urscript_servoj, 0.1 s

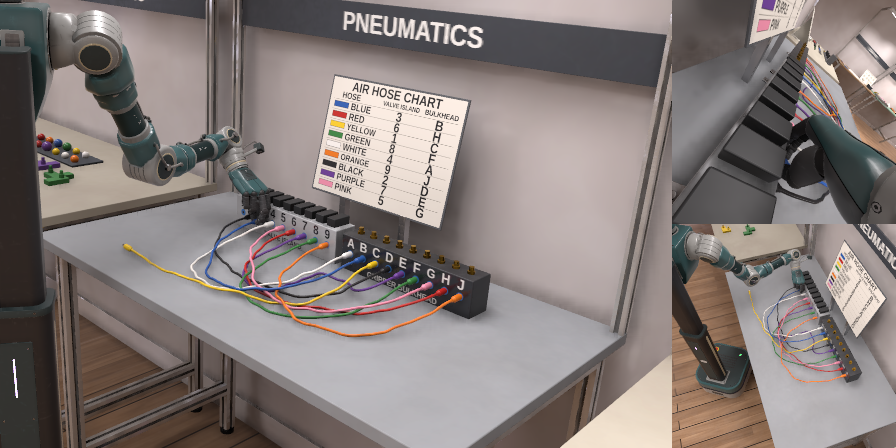R joints 26 15 37 62 -45 -103 105, 371 -548 52, -7 -7 -100, -86 -50 9, 8, tips 14 35 124, 24 58 125, 5 57 125, -10 43 56, -22 42 51. Torso joints 894. Base. Camera -1548 -242 714, 91 -25 -32, -24 -97 6
servoj([0.4552, 0.2669, 0.6414, 1.0744, -0.7906, -1.8059, 1.8362])
rq_move(234)
set_thumb([0.014, 0.035, 0.124])
set_index([0.024, 0.058, 0.125])
set_middle([0.005, 0.057, 0.125])
set_ring([-0.010, 0.043, 0.056])
set_little([-0.022, 0.042, 0.051])
set_torso([0.894])
set_base([0.000, 0.000, 0.0000])

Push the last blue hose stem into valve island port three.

servoj([0.4659, 0.2753, 0.6402, 1.0578, -0.7903, -1.7920, 1.8434])
rq_move(255)
set_thumb([0.018, 0.059, 0.114])
set_index([0.022, 0.045, 0.121])
set_middle([0.005, 0.045, 0.118])
